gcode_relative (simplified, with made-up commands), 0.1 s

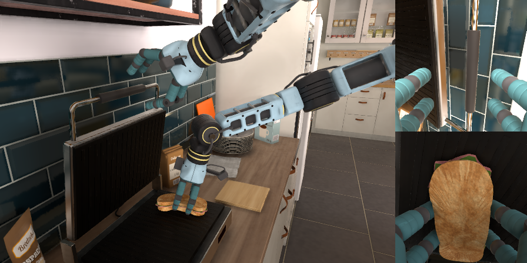R 627 -4 116, 27 8 -96, -29 96 0, 43, tips 18 -28 131, 19 31 131, -19 29 131, -19 -28 131. L 655 101 452, 87 -5 -49, 49 -2 87, 61, tips 19 39 131, 19 -39 131, -19 -39 131, -19 38 131. Camera 342 596 540, 36 -88 -31, -93 -37 -1

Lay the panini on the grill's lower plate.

T1 G91 G1 X0.0 Y0.0 Z0.0 A0.0 B0.0 C0.0 S27.7
T2 G91 G1 X0.0 Y0.0 Z0.0 A0.0 B0.0 C0.0 S61.8
